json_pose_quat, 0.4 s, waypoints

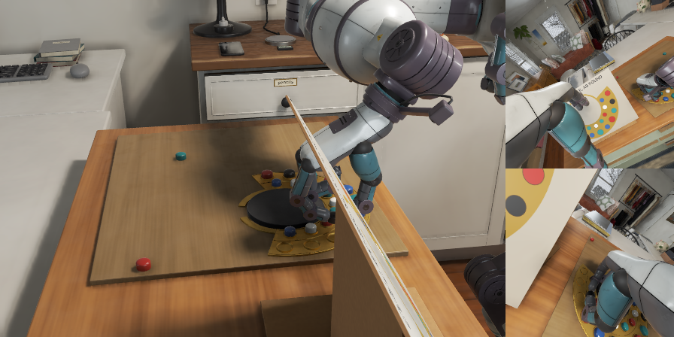R 654 269 40, 0 0 -100, 100 -8 0, 5, tips 24 38 134, 27 72 136, 9 55 79. L 507 528 321, 0 0 -100, -100 0 0, 119, tips 21 14 152, 30 -130 154, 6 -130 154. Base. Camera 859 1009 479, -11 -90 -43, -99 13 -2
{"right": {"position": [0.654, 0.269, 0.040], "rotation": [0.000, -0.736, -0.677, 0.002], "gripper": 0.005, "thumb": [0.024, 0.038, 0.134], "index": [0.027, 0.072, 0.136], "middle": [0.009, 0.055, 0.079]}, "left": {"position": [0.507, 0.528, 0.321], "rotation": [0.000, 0.707, -0.707, -0.001], "gripper": 0.119, "thumb": [0.021, 0.014, 0.152], "index": [0.030, -0.130, 0.154], "middle": [0.006, -0.130, 0.154]}, "base": [0.000, 0.000, 0.000]}

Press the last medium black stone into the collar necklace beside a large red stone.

{"right": {"position": [0.652, 0.279, 0.028], "rotation": [0.000, -0.737, -0.676, -0.002], "gripper": 0.000, "thumb": [0.025, 0.043, 0.131], "index": [0.028, 0.066, 0.133]}, "left": {"position": [0.508, 0.527, 0.321], "rotation": [0.000, 0.707, -0.707, 0.000]}, "base": [0.000, 0.000, -0.001]}
